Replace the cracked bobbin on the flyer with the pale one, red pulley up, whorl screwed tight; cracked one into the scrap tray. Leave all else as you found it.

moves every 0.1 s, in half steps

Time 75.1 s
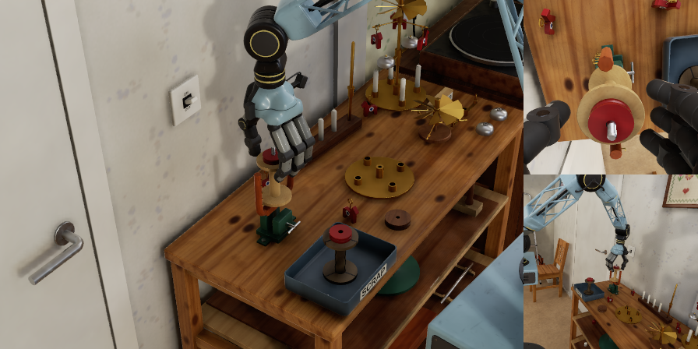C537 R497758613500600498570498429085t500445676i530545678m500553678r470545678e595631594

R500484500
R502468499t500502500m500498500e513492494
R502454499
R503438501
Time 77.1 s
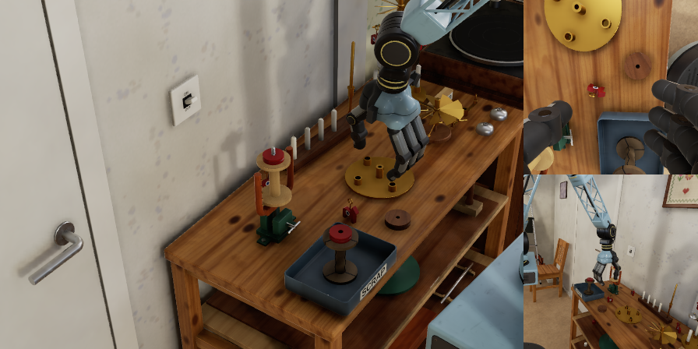C537 R553762616493599513574514434081t500447676i530550678m500551678r470550678e631611569

R544606500507498502500
R540598502507498502500
R536588501507498502500e462522538
R527566500506498500500
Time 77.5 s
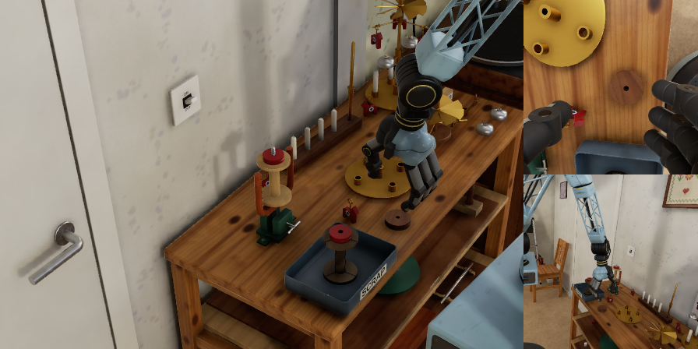C537 R560782616491598517575518436081t500447676i530550678m500551678r470550678e625616577

R518544498
R511522501
R504510501
hold
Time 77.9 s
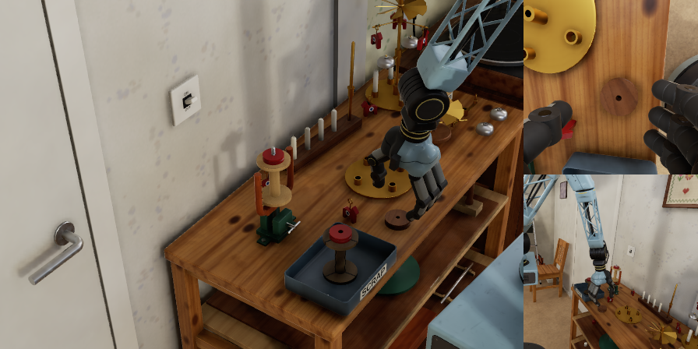C537 R562786616492598518575518437081t500447676i530550678m500551678r470550678e621618580

hold
hold
R501506502497500499500t500502500i500498500m500498500r500498500
R501516502491500497500t500505500i500495500m500495500r500496500
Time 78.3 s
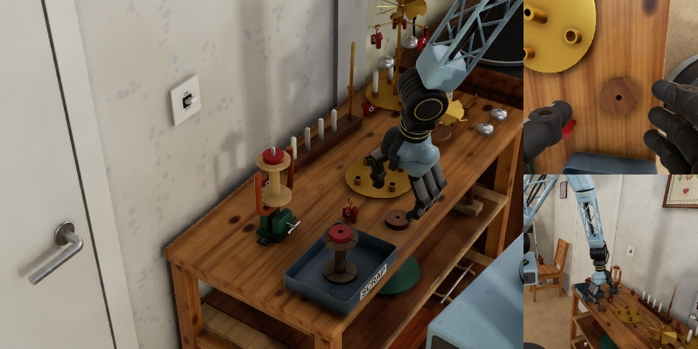C537 R562787616492598517575517436079t500448676i530550678m500550678r470549678e621618581

R499530503483500493500m500495500
R499542503477500488500i500498500m500498500r500498500
R499548503478500490500t500511499i500495499m500495500r500494499
R498548501481500493500t500501500i500499500m500499500r500499500
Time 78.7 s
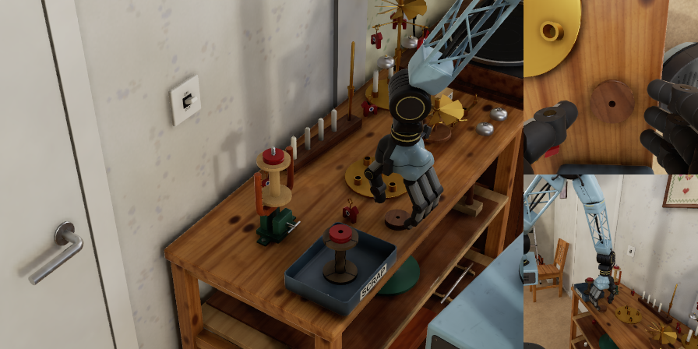C537 R562795616499600503576503435067t500455676i530544678m500545678r470544678e626629593

R500540500490500495500
R500532500495500497500r500502500
R498522501t500498500i500501500
R500512500
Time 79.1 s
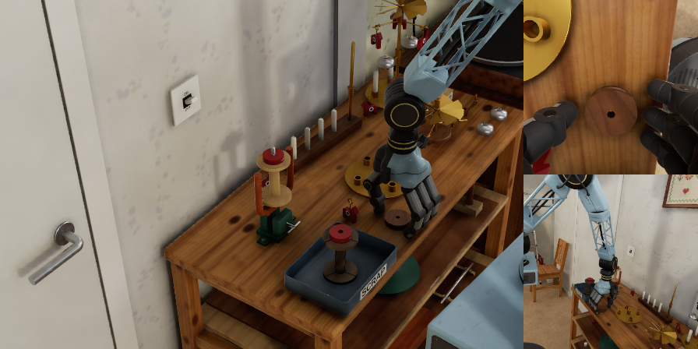C537 R562801616500600499576499435069t500453676i530545678m500545678r470545678e625636599

R500504500
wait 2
Rt500504500i500497500m500497500r500497500
Rt500505500i500495500m500495500r500495500
hold
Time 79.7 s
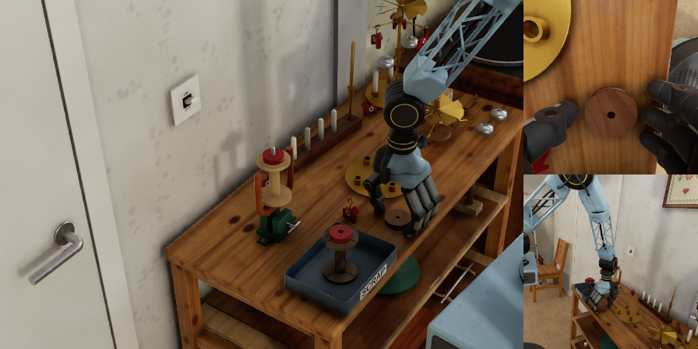C537 R562801616500600499576499435066t500454676i530544678m500544678r470544678e625636599

Rt500505500i500495500m500495500r500495500
Rt500505500i500495500m500495500r500495500
Rt500505500i500495500m500495500r500495500
Rt500505500i500495500m500495500r500495500
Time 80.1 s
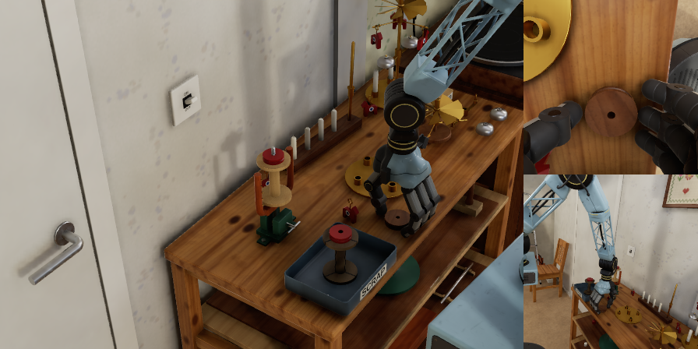C537 R562801616500600499576500435057t500458676i530539678m500539678r470539678e625636599

Rt500505500i500495500m500495500r500495500
Rt500506500i500495500m500495500r500495500
Rt500501500i500495500m500499500r500495500
Ri500495500r500495500
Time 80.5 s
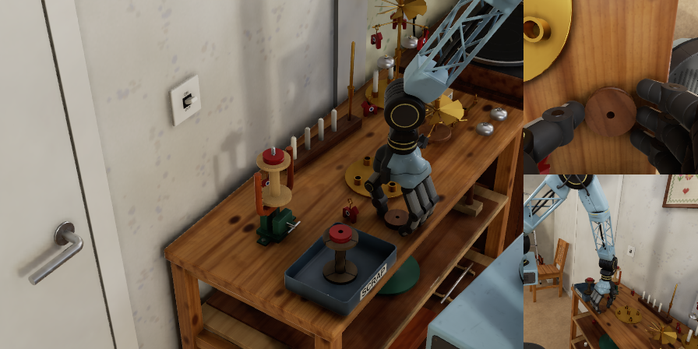C537 R562801617500600500576500435052t500461676i530534678m500537678r470533678e625636599

Ri500495500r500495500
Ri500495500r500495500
Ri500495500r500495500
Ri500495500r500495500
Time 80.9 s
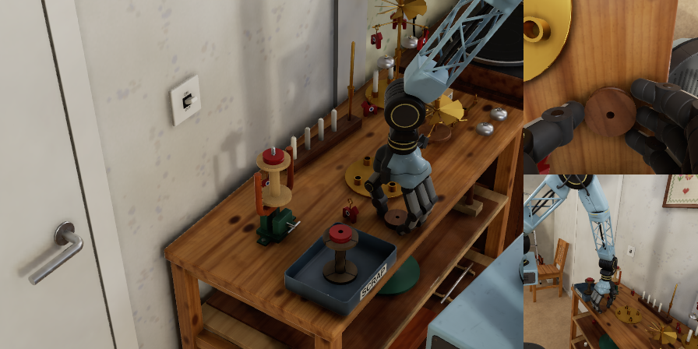C537 R562801616500600500576500435052t500461676i530528678m500537678r470527678e625636599

Ri500495500r500495500
Ri500495500r500495500
Ri500495500r500495500
Ri500495500r500495500
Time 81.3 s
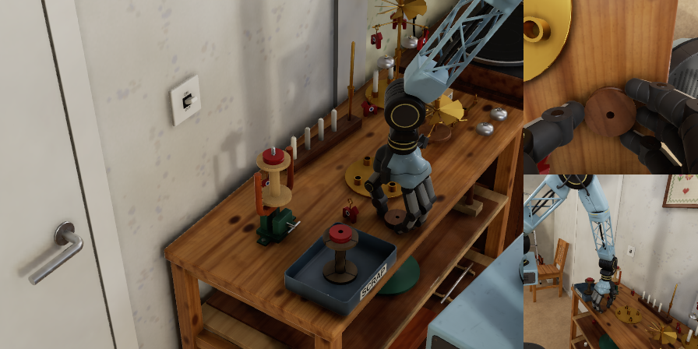C537 R562801616500600500576500435052t500460676i530522678m500536678r470522678e625636599

Ri500495500r500499500
Rt500501500i500499500
Rt500511497i500496498m500495499r500495498
Rt500521495i500492497m500489498r500490497
Rt500528491i500488495m500485497r500486495
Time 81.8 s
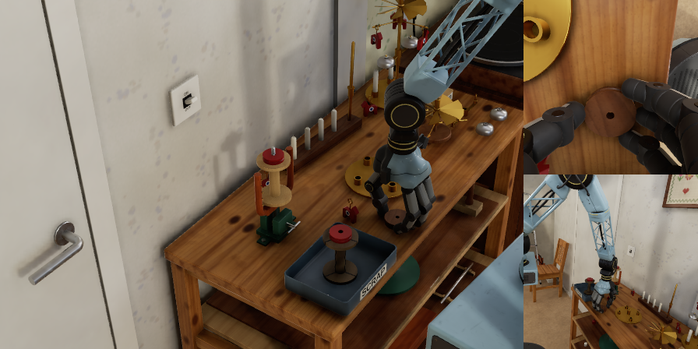C537 R562801616500600499576500435050t500462676i530519678m500536678r470520678e625636599

Rt500526492
Rt500526492i500489496m500484496r500485495
Rt500525492
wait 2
R499496498
R499484498
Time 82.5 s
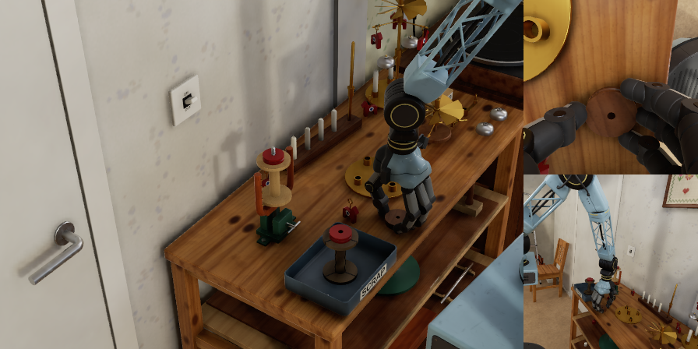C537 R562801616500600499576499435049t500464675i530518677m500536678r470520678e625636599

R496464499
R491442499
R482420497
R473404494e521454449
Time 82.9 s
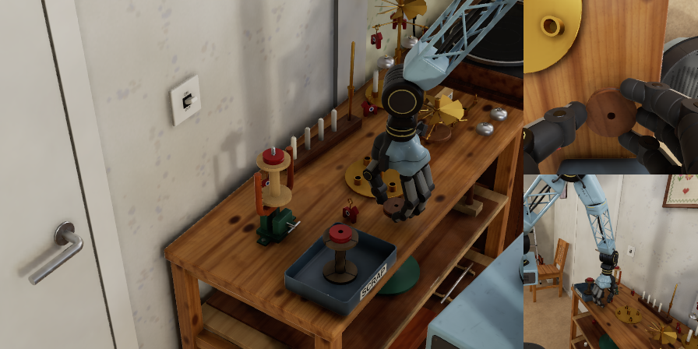C537 R560790616500600500576500435049t500464675i530518677m500536678r470520678e628630593

R467394494e520452445
R464390493e516454445
R462388493e511454444
R462388493e509458444
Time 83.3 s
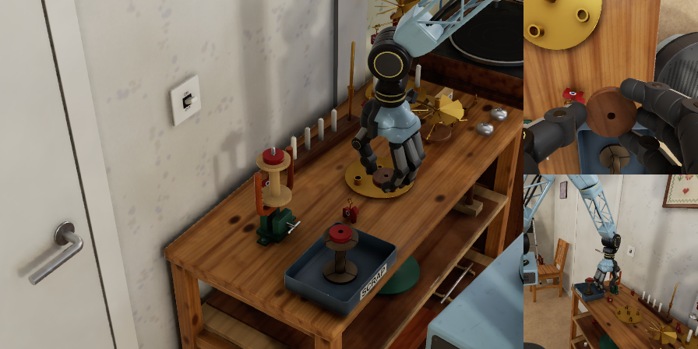C537 R554768615500600500576500435049t500464675i530518677m500536678r470520678e631620581

R462390493e508462445
R460392492e504466448
R453398492e500474462
R446412490e506494492
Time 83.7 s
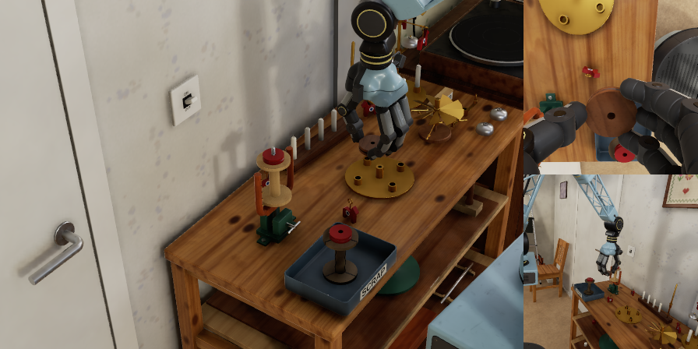C537 R545747613500600500576500435049t500464675i530518677m500536678r470520678e631612571

R431440489e491508518
R416466487e469518535
R397490481e458540564
R388504477e455562590
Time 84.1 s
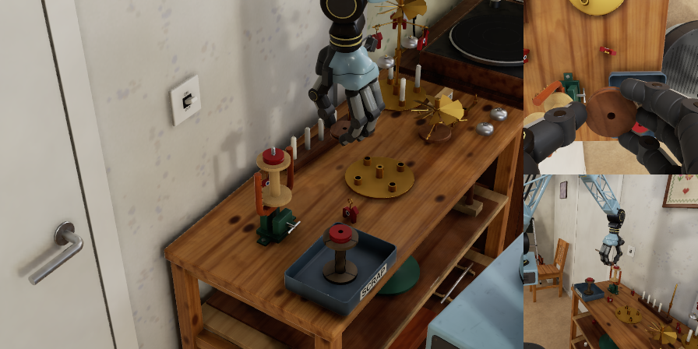C537 R529738610500600500576499435049t500464675i530518677m500536678r470520678e626616577

R386512480e438560583
R387514482e419542555
R394512477e416528533
R410510481e426524524
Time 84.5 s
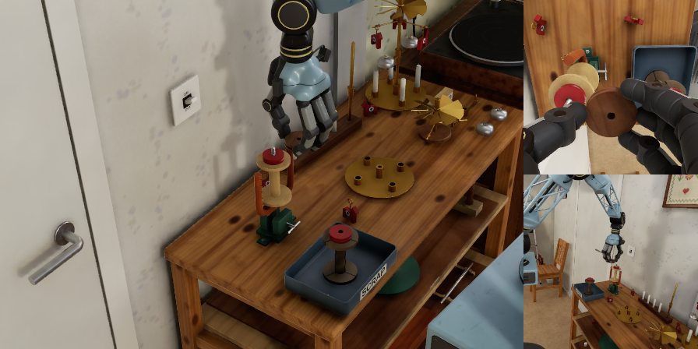C537 R510740606501600499576499435049t500464675i530518677m500536678r470520678e612625590

R436506489i500490497m500483496r500484494
R458504493
R480500496
hold
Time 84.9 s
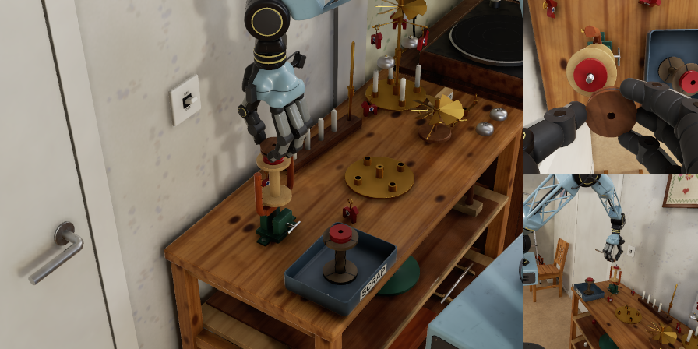C537 R497742604501600499576499435049t500464675i530518677m500536678r470520678e603628592

hold
R502500499501500502500
hold
hold
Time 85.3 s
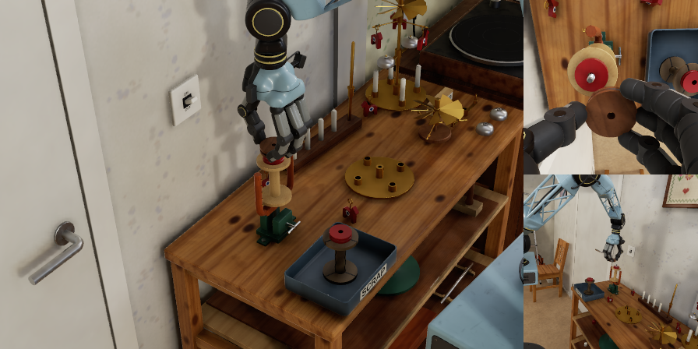C537 R497742604500600500576500435049t500464675i530518677m500536678r470520678e604628592

R499500509
R499502521
R499504536
R500508544
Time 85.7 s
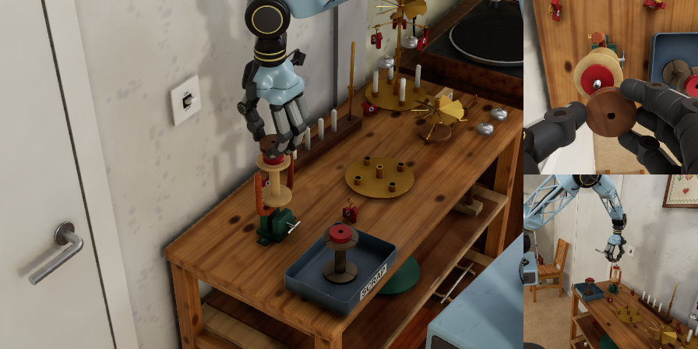C537 R497742608500600500576500435049t500464675i530518677m500536678r470520678e604629594

R500512538
R498514526
R499512511
R499508503
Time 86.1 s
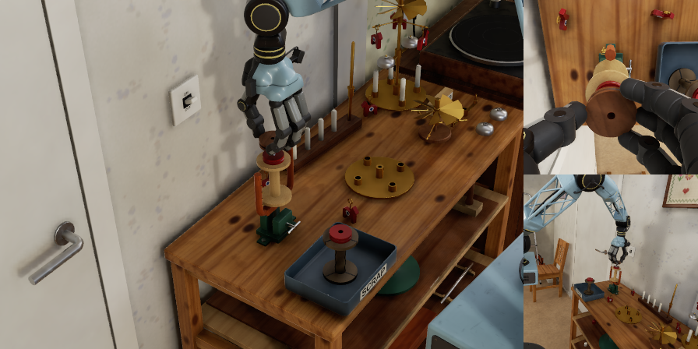C537 R497744613500600499576500435049t500464675i530518677m500536678r470520678e603632596

hold
hold
hold
R502502499
R502504499
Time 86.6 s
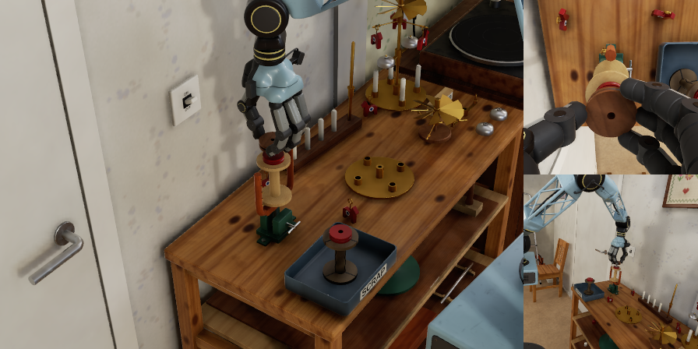C537 R497745613500600500576500435049t500464675i530518677m500536678r470520678e603633596

R502506499
R500508500
R500510500
R500508500
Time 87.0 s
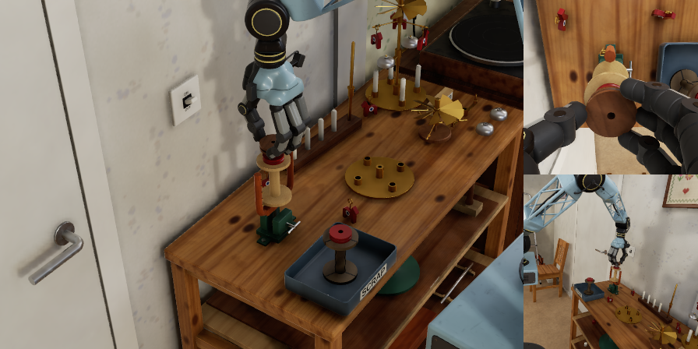C537 R497747613500600500576500435049t500464675i530518677m500536678r470520678e603633597

hold
R500502500
hold
hold
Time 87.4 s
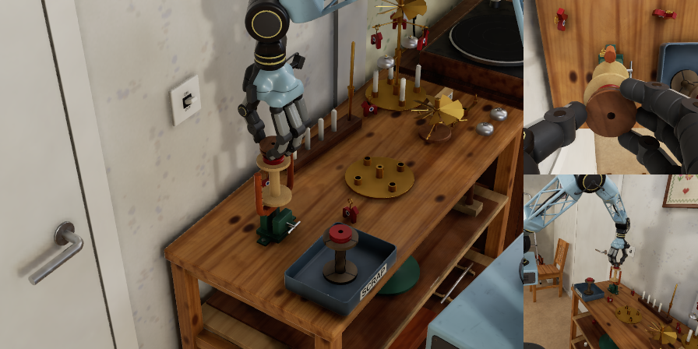C537 R497748613500600500576500435049t500464675i530518677m500536678r470520678e603633597

Ri500491497
R502500499
R500504500
R500508500
R500510500
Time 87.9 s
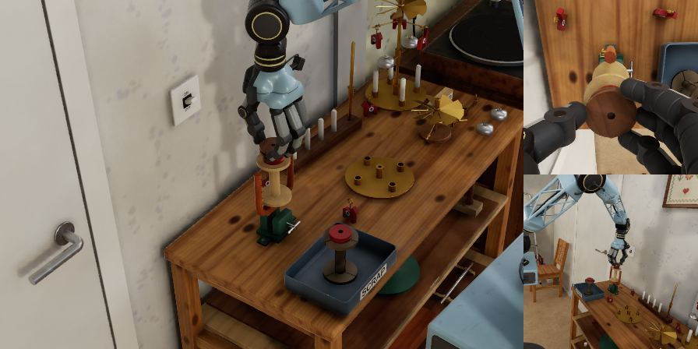C537 R497748613500600500576500435049t500464675i530518677m500536678r470520678e602634597

R502508499500520500500
R502504499500558500500
R502504499500588500500e479468467
R502504499500600500500
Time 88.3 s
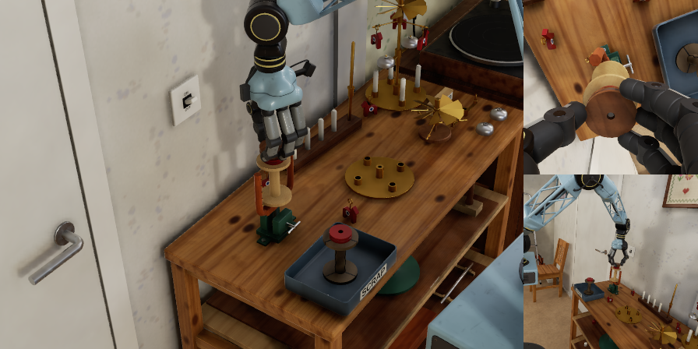C537 R497749613500600499543499410049t500463675i530517677m500535678r470520677e600630594

R502504499500602500500
R502504499502604499500
R502504499502606499500e471468457
R502504499500606500500
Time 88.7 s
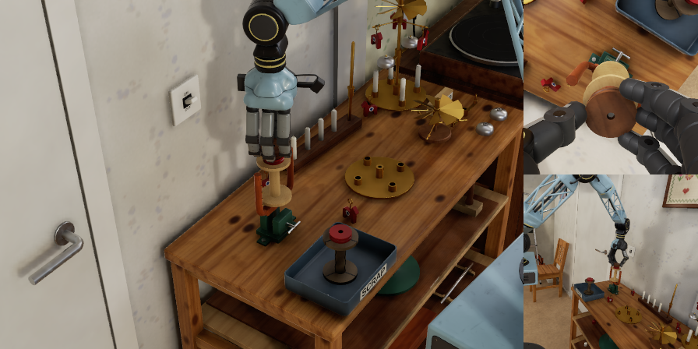C537 R497749613500600500473500404049t500463675i530517677m500535678r470520677e594623585

R502504499500606500500
R501504497500606500500
R501504497502606499500
R502504499500604500500
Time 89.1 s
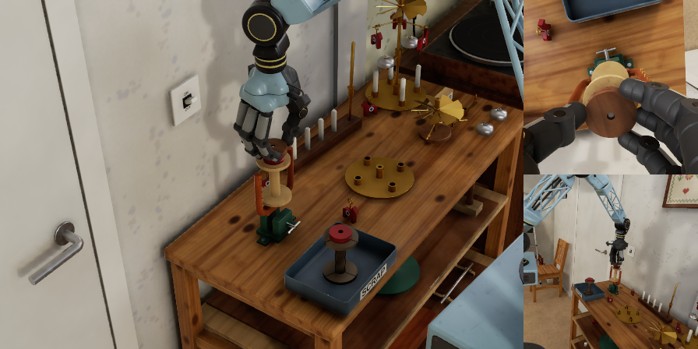C537 R497749613499600500416500446049t500463675i530517677m500536678r470520677e588618577

R500504500500602500500e471484467
R500504500500600500500
R499504498499600498500
R499504498499600498500
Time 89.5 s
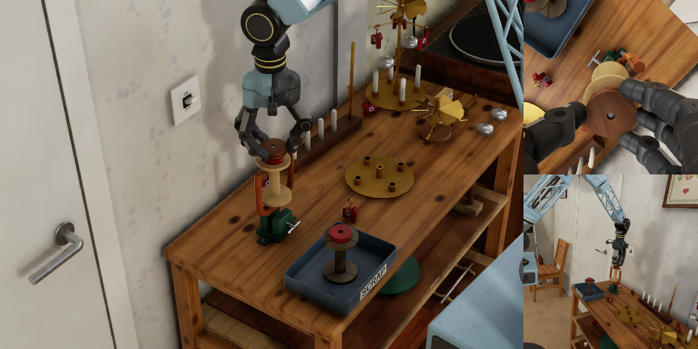C537 R497749613500600500401500512049t500463675i530517677m500536678r470520677e583615570

R500504500500602500500
R500502500500602500500
R500504500500602500500e477494474
R500504500500600500500
